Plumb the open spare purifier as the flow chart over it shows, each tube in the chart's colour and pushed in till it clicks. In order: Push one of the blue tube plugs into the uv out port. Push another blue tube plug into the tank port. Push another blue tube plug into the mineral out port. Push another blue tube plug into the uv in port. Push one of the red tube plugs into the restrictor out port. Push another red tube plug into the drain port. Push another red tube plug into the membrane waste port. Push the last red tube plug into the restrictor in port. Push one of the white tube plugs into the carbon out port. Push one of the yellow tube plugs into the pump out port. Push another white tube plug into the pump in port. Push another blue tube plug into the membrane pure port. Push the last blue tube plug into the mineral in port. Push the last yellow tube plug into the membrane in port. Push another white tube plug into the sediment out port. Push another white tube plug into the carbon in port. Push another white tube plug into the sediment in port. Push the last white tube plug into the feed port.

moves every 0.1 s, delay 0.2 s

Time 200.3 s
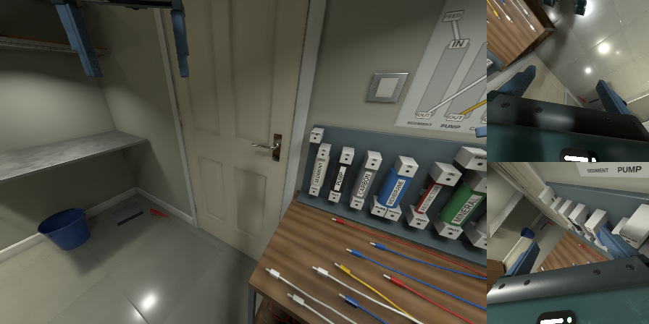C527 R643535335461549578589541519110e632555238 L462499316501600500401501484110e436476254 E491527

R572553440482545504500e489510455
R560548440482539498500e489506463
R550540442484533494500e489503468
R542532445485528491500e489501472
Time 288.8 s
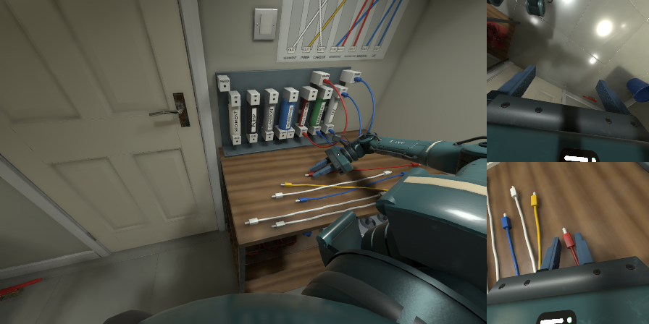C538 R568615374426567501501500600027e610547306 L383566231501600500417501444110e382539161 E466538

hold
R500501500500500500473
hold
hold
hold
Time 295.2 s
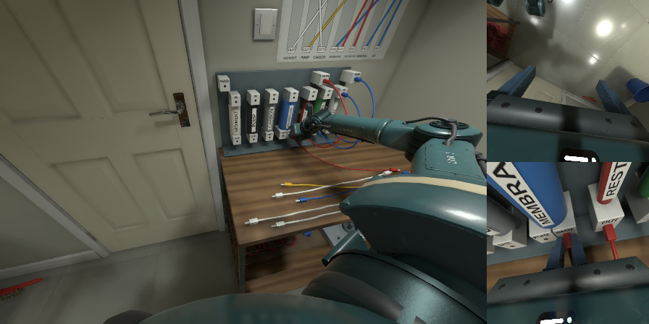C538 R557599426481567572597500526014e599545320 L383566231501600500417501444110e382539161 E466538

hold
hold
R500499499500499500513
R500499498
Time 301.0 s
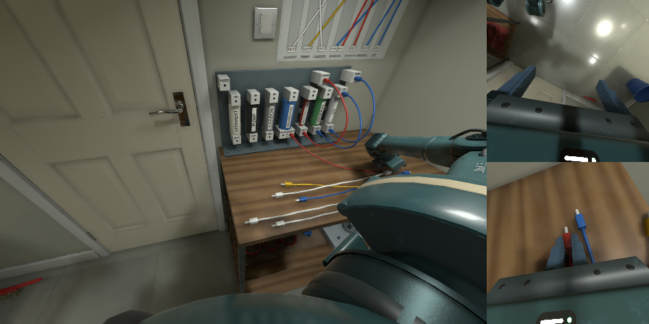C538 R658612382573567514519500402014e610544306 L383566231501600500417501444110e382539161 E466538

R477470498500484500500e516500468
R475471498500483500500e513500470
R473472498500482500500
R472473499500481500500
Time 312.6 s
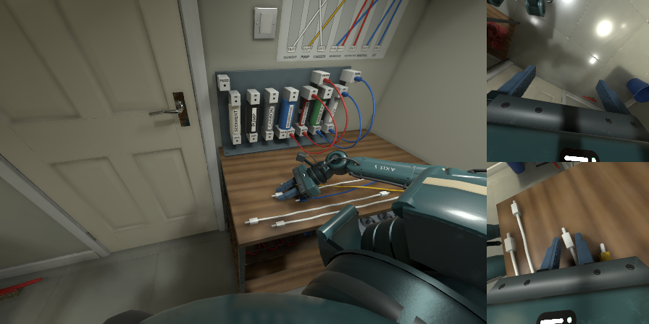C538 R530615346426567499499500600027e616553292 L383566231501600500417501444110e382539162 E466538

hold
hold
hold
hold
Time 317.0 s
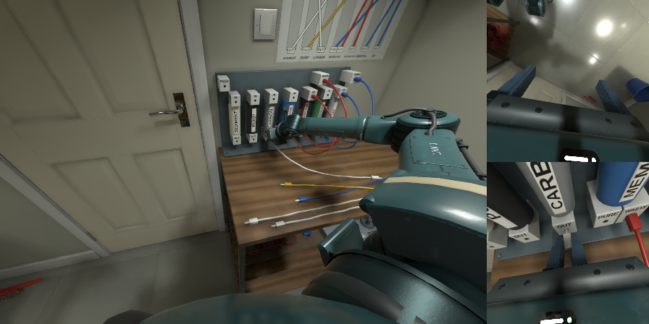C538 R531599418481566572597500525014e592542327 L383566231501600500417501444110e382539162 E466538

R497500512
R497500513
R497500513
R497500514502499501500
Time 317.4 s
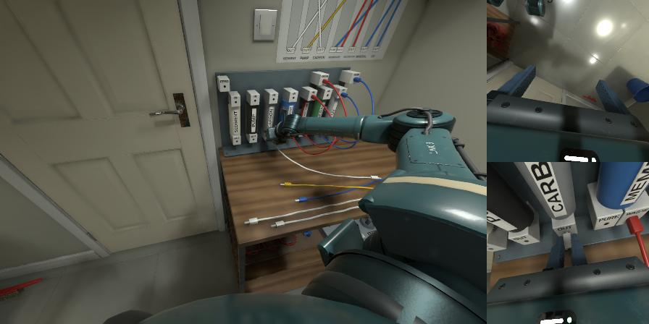C538 R530599420482567572597500525014e590542328 L383566231500600501417501444110e382539162 E466538

R496500514
R496499513501500501500
R497499512501500500500
R496499512501500500500
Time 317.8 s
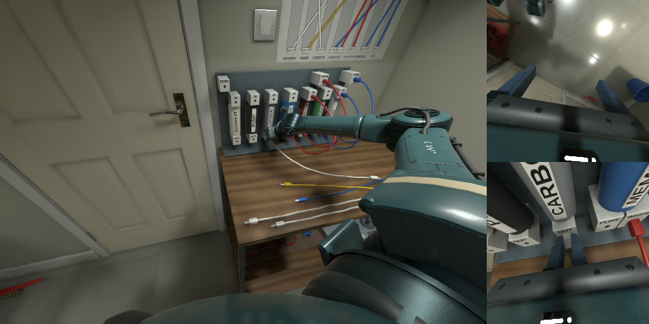C538 R530599421481567572597500525014e589542329 L383566231500600501417501444110e382539162 E466538

R496499513501500500500
R496498513501499500500
hold
hold
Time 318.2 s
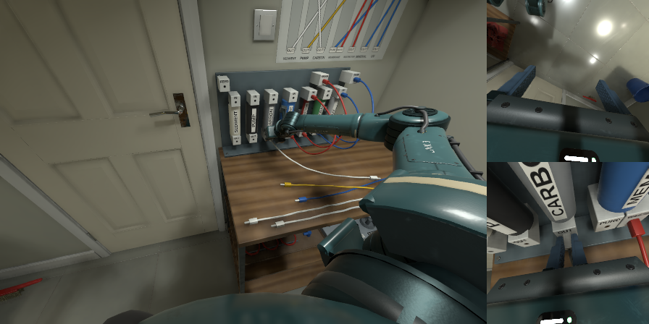C538 R530599421482569570597500525014e589541329 L383566231500600501417501444110e382539162 E466538

R498499505504500501500
R500499498505500502500
R500499496
hold
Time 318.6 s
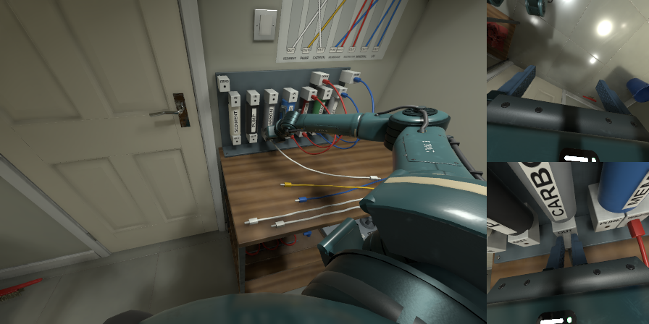C538 R530599420482569570597500525014e589541328 L383566231501600500417501444110e382539162 E466538

hold
R499500498501500500513
R500499498
R502493494
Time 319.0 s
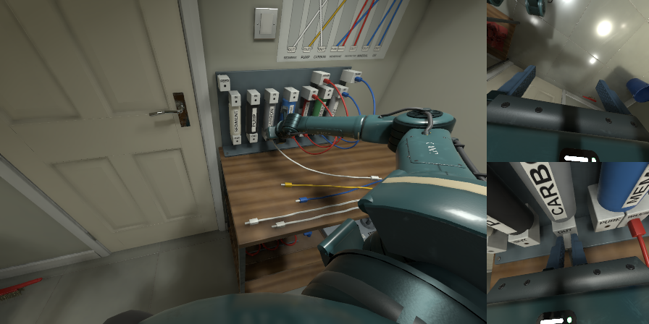C538 R531599419481567572597500525014e591542327 L383566231501600500417501444110e382539161 E466538

R504487487500499500500
R506485476500497500500
R508487469500494500500
R510493467500489500500
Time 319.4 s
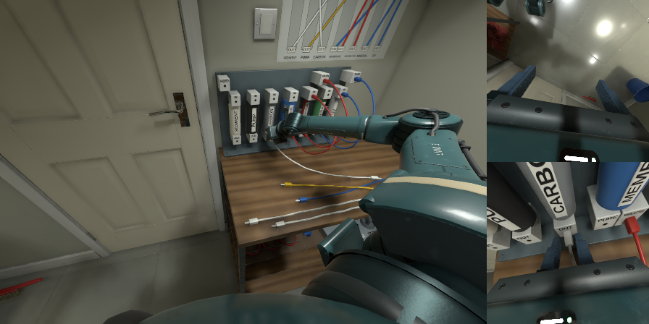C538 R531596417481566573597500526027e593542325 L383566231501600500417501444110e382539161 E466538

R511499468500484500500
R511502470500482500500
R511503470500482499500e520509469
R512504470499482499500e518512469
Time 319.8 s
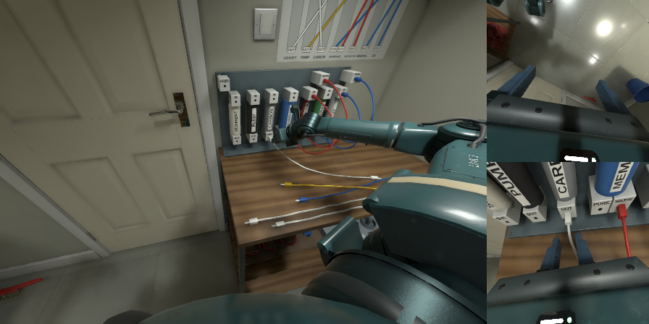C538 R535593403470566569592500540027e605543314 L383566231501600500417501444110e382539161 E466538

R512504470499482500500
R512505470500481500500
R512506469500481499500
R512505470500482499500
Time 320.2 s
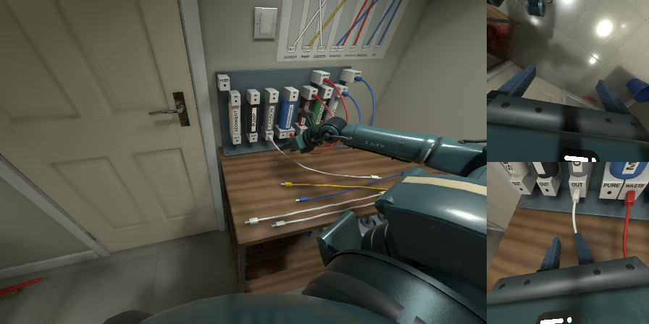C538 R541594388451566557576500565027e614547297 L383566231501600500417501444110e382539161 E466538

R512505470500482500500
R511506470500481500500e506514477
R511506470500482500500
R511508470500482500500
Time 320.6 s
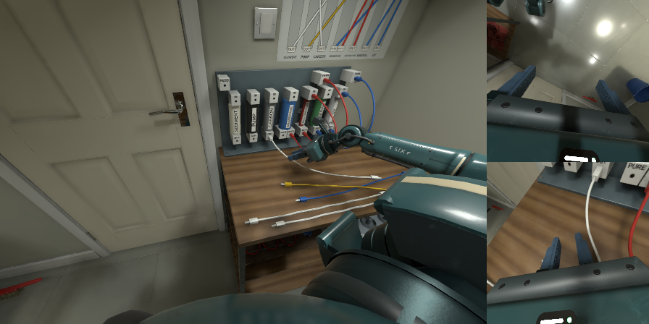C538 R546596377440567544559500581027e617550289 L383566231501600500417501444110e382539162 E466538

R510509471500482500500
R508509474500484500500
R506510478500487499500
R502513484500491499500
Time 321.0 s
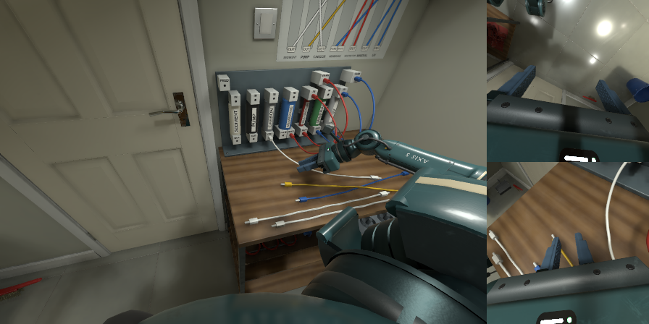C538 R550599364430566527536500593027e619555281 L383566231501600500417501444110e382539161 E466538

R499514490500495500500
R498509495500498500500
R499503498
hold
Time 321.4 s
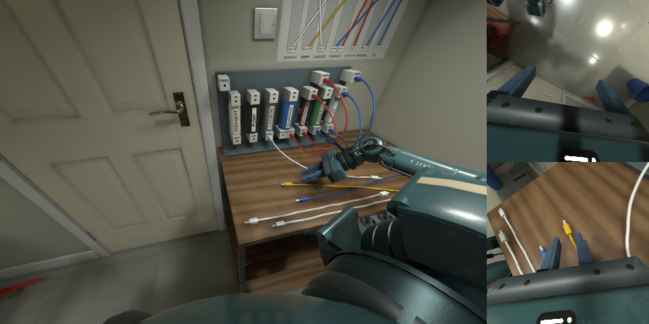C538 R552604357427567517522500597027e619556279 L383566231501600500417501444110e382539161 E466538

hold
R491505503e498503507
R482511506
R478517507
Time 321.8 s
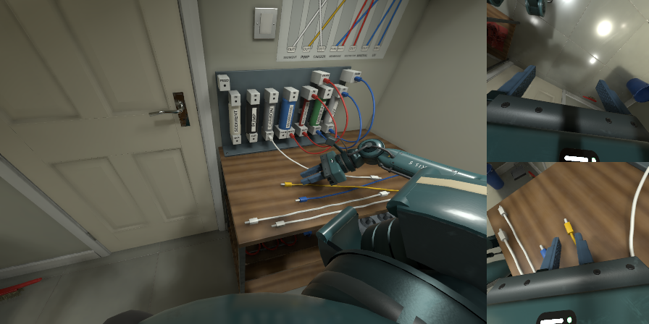C538 R551605356427567517522500598027e619556279 L383566231501600500417501444110e382539161 E466538

R480520506499501500500
R486518504
R492514502
R497507501
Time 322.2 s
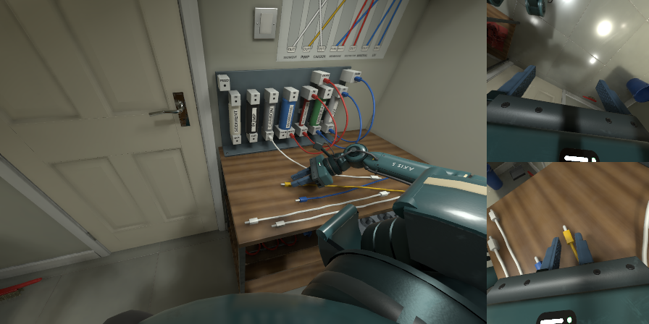C538 R542612359427567516523501597027e617555287 L383566231501600500417501444110e382539161 E466538

hold
R500501500
R500501500500500499473
hold
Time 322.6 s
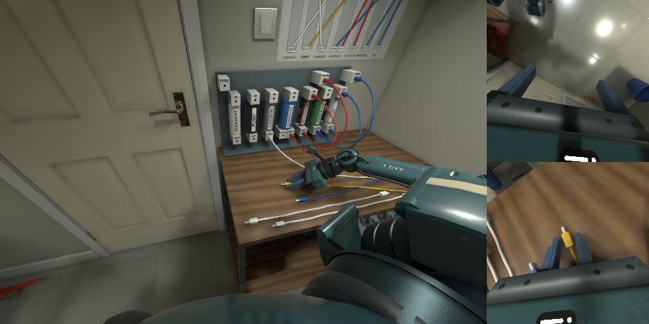C538 R541615359427567517523501597027e617555289 L383566231501600500417501444110e382539162 E466538

R500501499500500500500
hold
hold
hold
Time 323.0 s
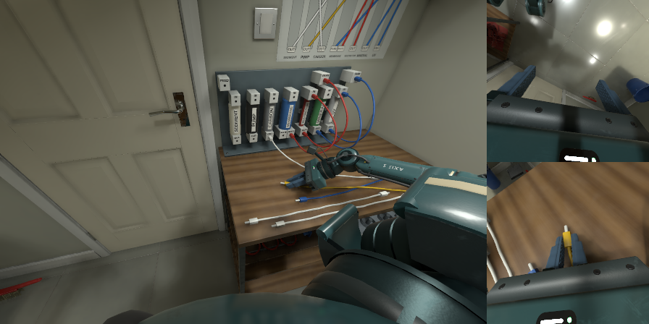C538 R541615360428567517523500597014e617555288 L383566231501600500417501444110e382539161 E466538

R501490500
R502478502
R503466506500503500500
R503460510500506500500
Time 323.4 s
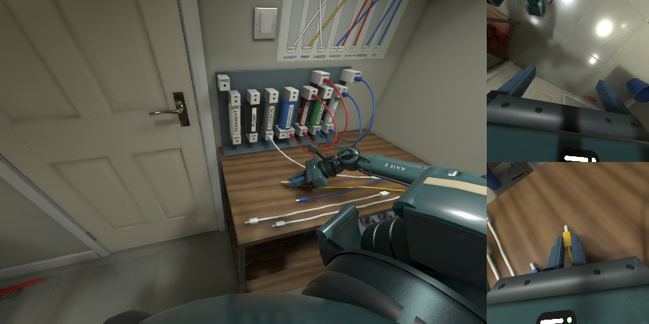C538 R541612360428567517523500597014e617555288 L383566231501600500417501444110e382539161 E466538

R502455515500507500500
R501451520500509500500
R500449523499510500500e497497511
R499451523500510500500
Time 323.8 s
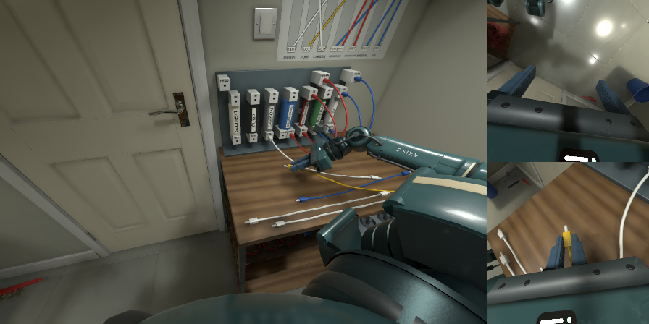C538 R542594365430567523531500595014e618552287 L383566231501600500417501444110e382539161 E466538

R499451525500510500500
R499452525500509500500
R500452527500509500500
R501452527500510500500
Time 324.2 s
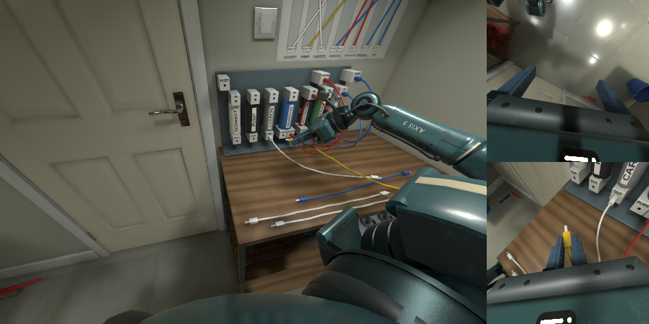C538 R542573375434568533545500589014e616550292 L383566231501600500417501444110e382539162 E466538

R502453527500510500500
R503453527500510500500
R504453528500510500500
R505454528500510500500
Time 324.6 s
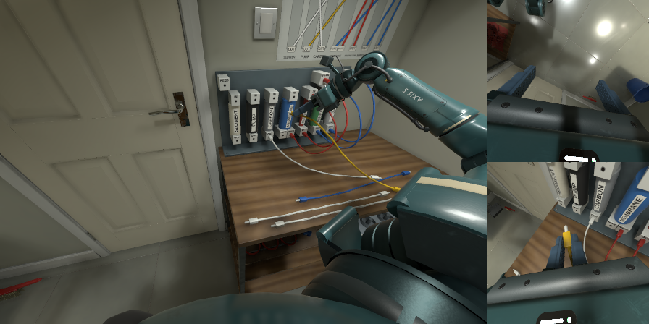C538 R543552387440568542557501582014e612545303 L383566231501600500417501444110e382539162 E466538

R507454528500510500500
R506456529500510500500
R501467530500510499500e476478523
R494482529500510499500
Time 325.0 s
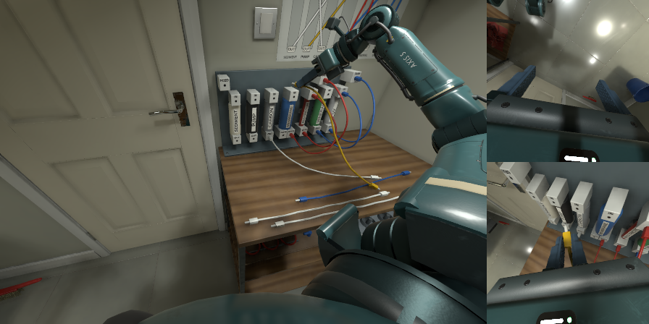C538 R546530401447568551570501571014e601536318 L383566231501600500417501444110e382539161 E466538

R487510516500510500500
R482536502500509500500
R481548493500509500500
R480549490500509500500
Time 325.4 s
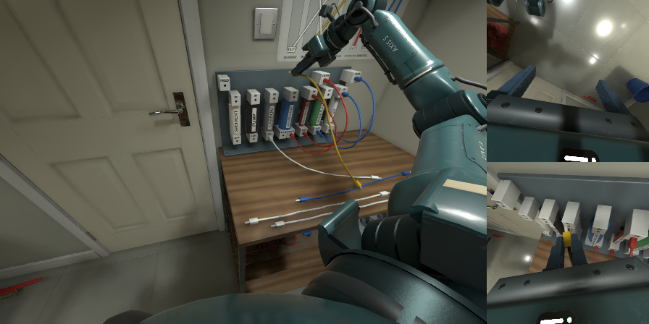C538 R542530408455569557579501562014e596532322 L383566231501600500417501444110e382539161 E466538

R480548488500509500500
R481549487499510499500
R482549488499510500500
R482549488499510500500
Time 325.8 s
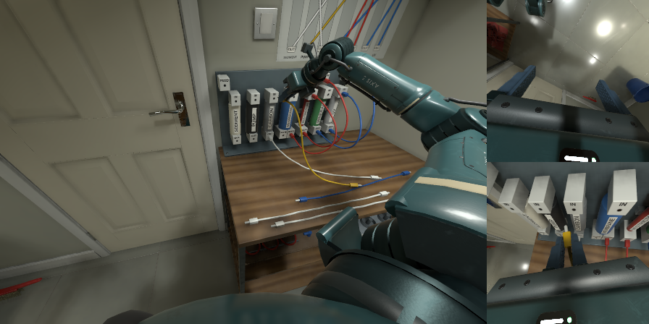C538 R533551404463569563586500551014e601538318 L383566231501600500417501444110e382539161 E466538

R482549488499509500500
R481549489500509500500
R480549491500510500500
R480548493499509500500e484501516
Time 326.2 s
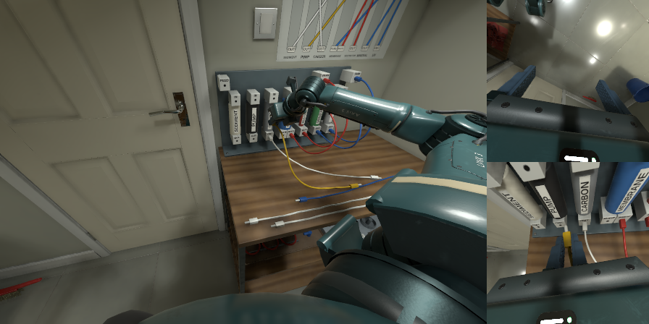C538 R525572398472569567593500538014e601541317 L383566231501600500417501444110e382539161 E466538

R481546500499507500500e480501519 Le500499499
R481541508500505500500e477504521
R485527520e477505518
R489513527e480502515
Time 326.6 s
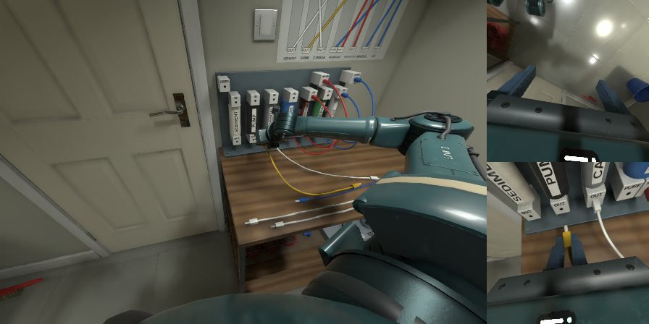C538 R517593397481570569596500527014e595542324 L383567231501600500417501444110e382539161 E466538

R493504525e484500511
R495500519e488499508
R498499510
hold
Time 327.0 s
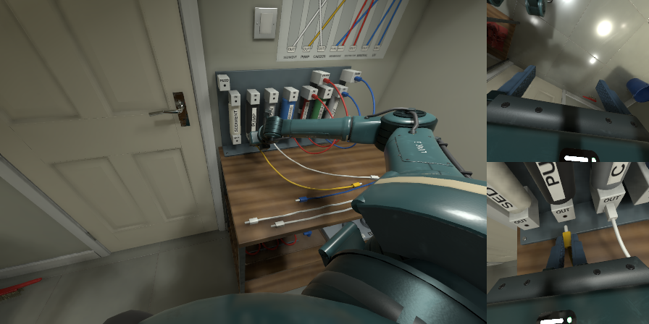C538 R512598408482570569597500526014e585543331 L383566231501600500417501444110e382539161 E466538

hold
hold
R501500502
R501500505500501500500
R499500507
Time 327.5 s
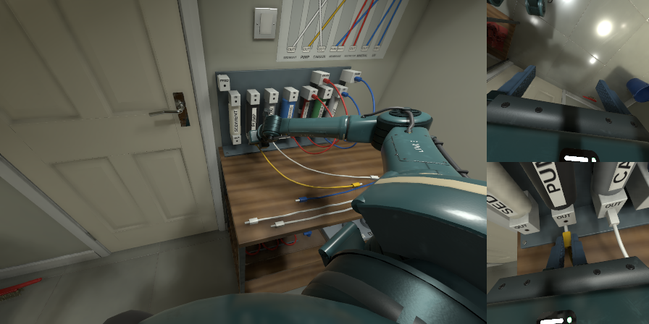C538 R512598408481570569597500526014e584543331 L383566231501600500417501444110e382539161 E466538

R498500507
R498500508
R498500508501500500500
R499500506
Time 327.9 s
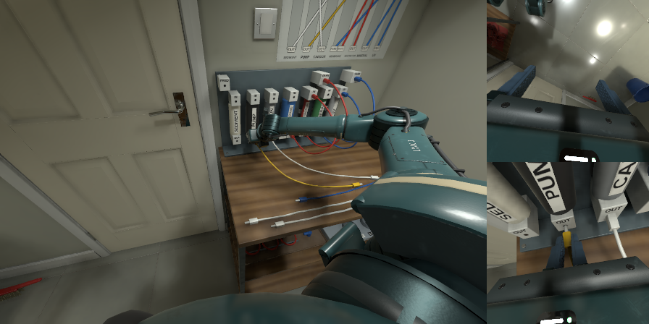C538 R512598411482570570597500525014e583543332 L383566231501600500417501444110e382539161 E466538

hold
hold
hold
R498500508
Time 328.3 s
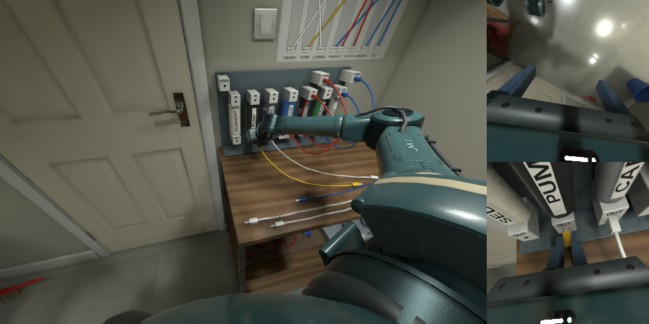C538 R512598413482570570597500525014e582543333 L383566231501600500417501444110e382539162 E466538

R497500512501500501500
R497500512
R497500514
R497500514
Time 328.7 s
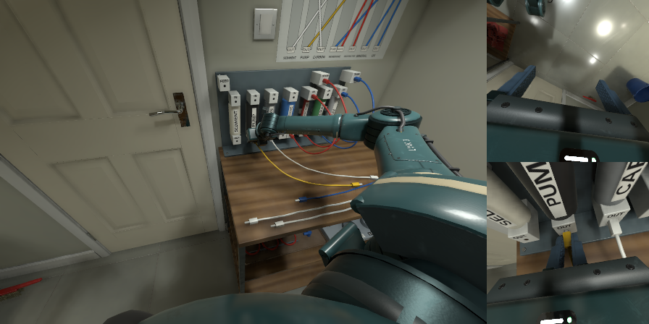C538 R511598414482570569597500525014e581543334 L383566231501600501417501444110e382539162 E466538

R497500514
R497500514
R497500513502500500500
R497499513501500500500
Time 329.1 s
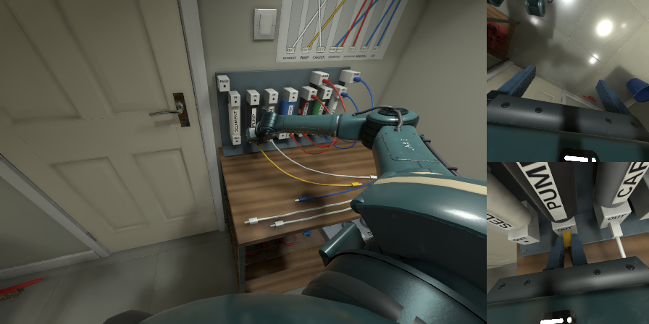C538 R511598415482570569597500525014e580543335 L383566231500600501417501444110e382539162 E466538

hold
R497499514501500501500
hold
R496498515
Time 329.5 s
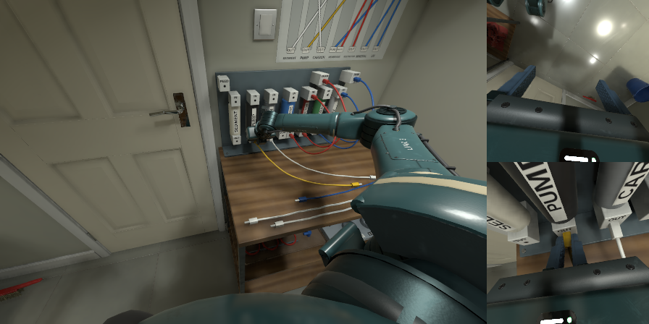C538 R511598415483572567597500525014e579543335 L383566231500600501417501444110e382539162 E466538

R497498513
R499499506505500501500
R500499498506500502500
R500499497
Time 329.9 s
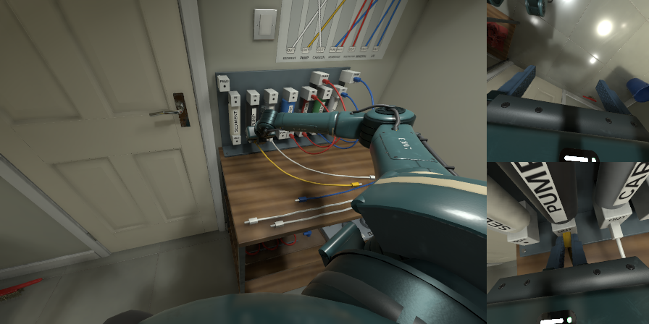C538 R511598415483573566597500525014e579543335 L383566231500600501417501444110e382539162 E466538

R500499497
hold
hold
R500500498500500500513
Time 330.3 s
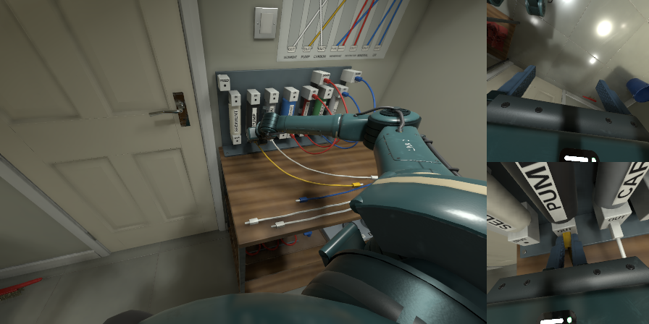C538 R511598414482569570597500525014e581543333 L383566231501600500417501444110e382539161 E466538

R500499498
R502493492
R504487485
R510485476500503500500
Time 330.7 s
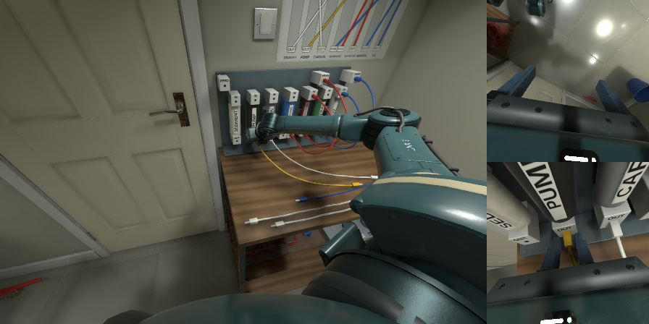C538 R512597413482569570597500525027e582543333 L383566231501600500417501444110e382539161 E466538

R518486469500507500500
R529492468500512500500
R538497472500516500500
R544500474500519500500
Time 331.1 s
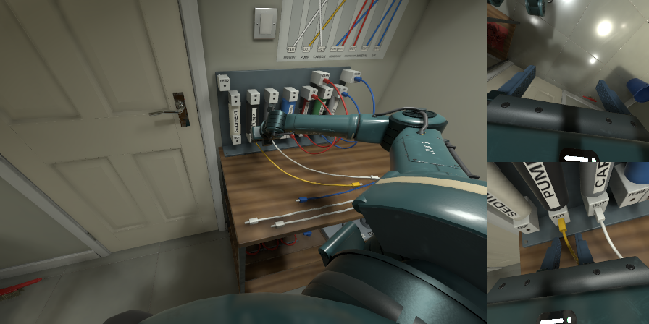C538 R519592401489569571599501515027e591542327 L383566231501600500417501444110e382539161 E466538

R546501475500519499500
R545502476500519499500
R546502477500520500500
R546502477500519500500
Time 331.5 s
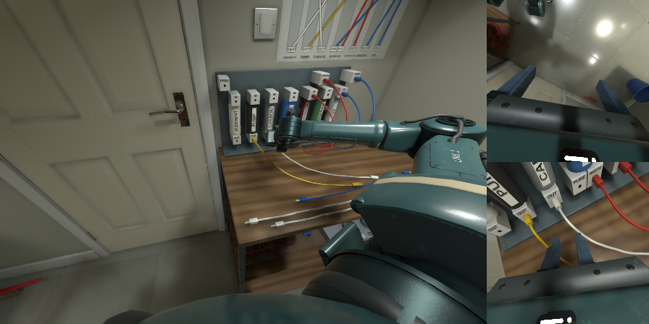C538 R536591392506569572600500492027e598543321 L383566231501600500417501444110e382539161 E466538

R546501477500519499500
R546501478500519499500
R545502478500519500500e515502478
R546502478500519500500e515505476 Le500501501
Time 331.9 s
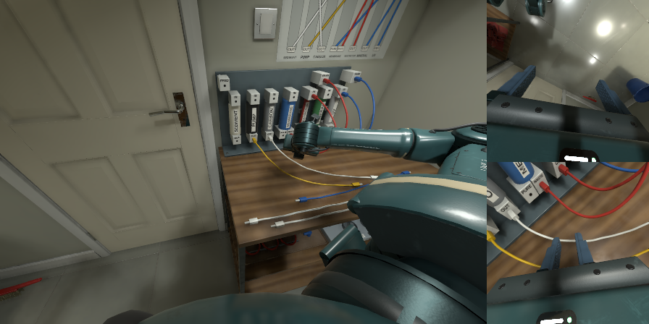C538 R558592381529568567592500461027e608543309 L383566231501600500417501444110e382539161 E466538

R546501479500519499500
R546501479500519499500
R545502478500518500500
R546502479500518500500e510503475 Le500499500
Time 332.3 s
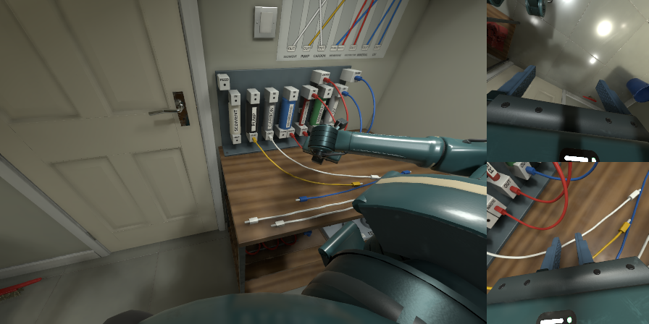C538 R575592373545568558579500439027e612544301 L383565231501600500417501444110e382539162 E466538

R547502480500519500500e509503476
R547503480500519499500e507503478
R547503480499519499500e507502478
R547503483500519500500e505502481
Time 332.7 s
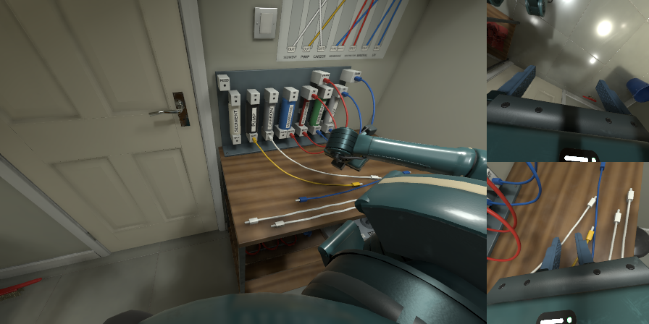C538 R598593363560568542557500418027e618545288 L383566231501600500417501444110e382539161 E466538

R546504486500519500500e503500487
R538508498500519499500e500501502
R527510512500518499500
R511514523500516500500
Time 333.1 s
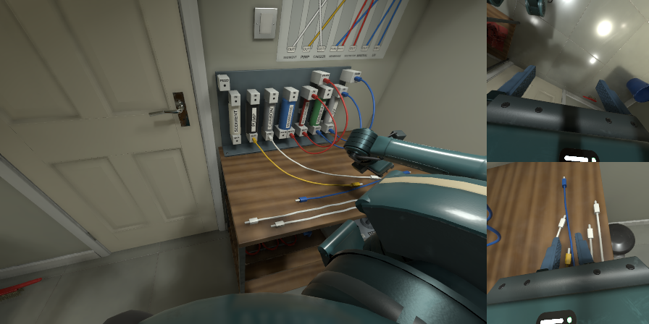C538 R615595357569568526535500406027e619545283 L383566231501600500417501444110e382539162 E466538

R499517527500513500500
R497517520500508500500
R502516511500504500500
R503510504500502500500
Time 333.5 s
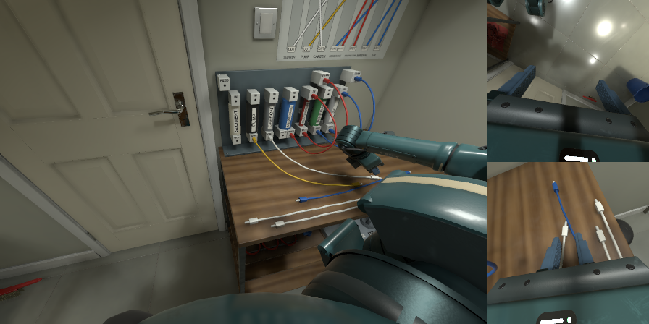C538 R619601367573567510514500401027e615545296 L383566231501600500417501444110e382539161 E466538

hold
R499500501
hold
R502501500
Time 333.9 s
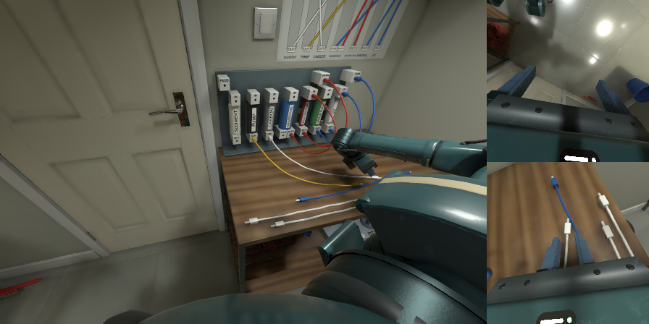C538 R620605368574567507511499401027e613545301 L383566231501600500417501444110e382539161 E466538

R509504501
R517509502
R521514503501499500500
R520518503
R514516501
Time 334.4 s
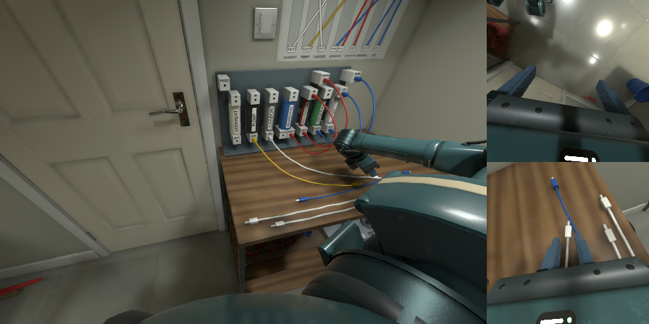C538 R624607369574567508511499401027e613545300 L383566231501600500417501444110e382539161 E466538

R507512501
R503507501
hold
hold
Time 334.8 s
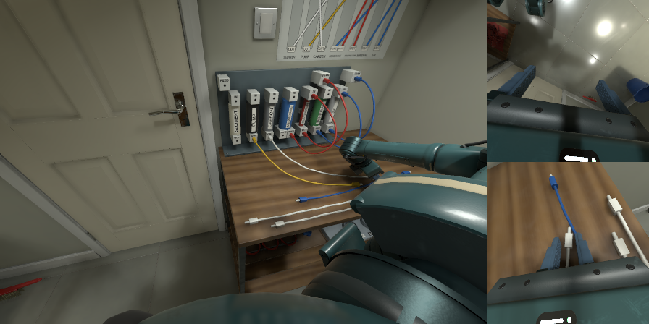C538 R630613370574567509512500401027e613545301 L383566231501600500417501444110e382539161 E466538

R501502500500500500473
hold
hold
hold
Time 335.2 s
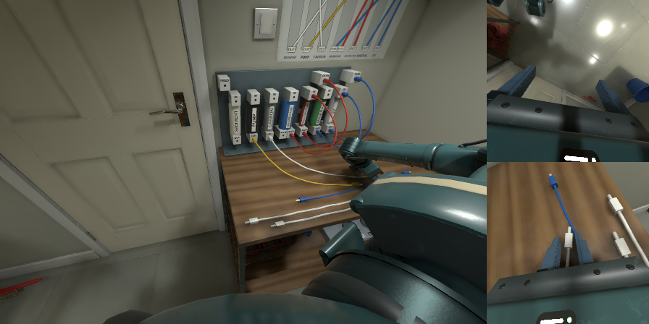C538 R630613370574567508511500401018e613545301 L383566231501600500417501444110e382539162 E466538

hold
hold
hold
R495492501
